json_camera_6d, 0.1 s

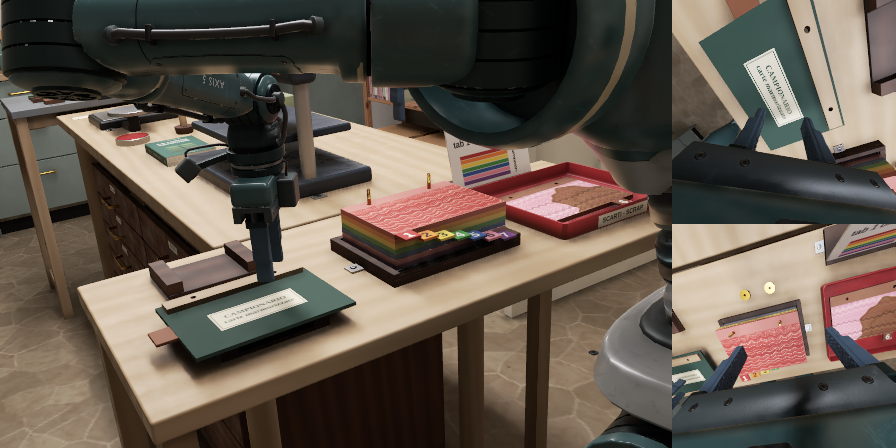R 153 -191 1095, 7 93 36, 87 -24 44, 110. L -84 48 857, 8 93 35, 11 -36 93, 50. Base. Camera 423, -8 -93 -35
{"right": {"position": [0.153, -0.191, 1.095], "rotation": [-0.492, -0.282, 0.823, 0.867, -0.239, 0.437], "gripper": 0.110}, "left": {"position": [-0.084, 0.048, 0.857], "rotation": [-0.991, 0.041, 0.128, 0.105, -0.358, 0.928], "gripper": 0.050}, "base": [0.000, 0.000, 0.000]}

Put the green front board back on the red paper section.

{"right": {"position": [0.153, -0.191, 1.095], "rotation": [-0.492, -0.282, 0.823, 0.867, -0.240, 0.436], "gripper": 0.110}, "left": {"position": [-0.135, 0.067, 0.836], "rotation": [-0.986, 0.124, -0.115, -0.150, -0.328, 0.933], "gripper": 0.050}, "base": [0.000, 0.000, 0.000]}
